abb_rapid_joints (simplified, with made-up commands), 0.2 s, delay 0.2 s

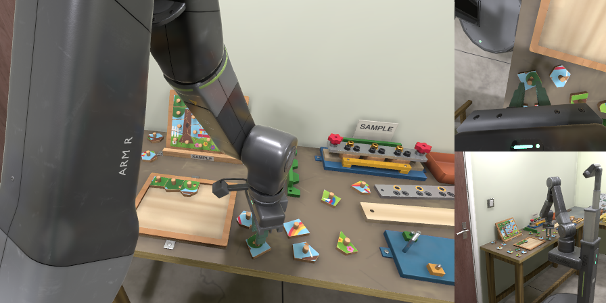R joints 24 37 110 0 34 -134, 377 -209 853, 0 0 -100, 94 34 0, 23. Torso joints 449. Base. Camera 27 -186 1331, 79 12 -60, 16 -99 2
MoveAbsJ [23.5,36.6,109.9,0.3,33.5,-133.9], v10, fine, tool0;
g_MoveTo 22.8;
Set_torso [449.4];
Set_base [0.0,0.0,0.0];

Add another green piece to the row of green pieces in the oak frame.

MoveAbsJ [23.8,37.7,110.0,-0.1,32.3,-133.8], v30, fine, tool0;
Set_base [-0.1,-0.2,0.0];
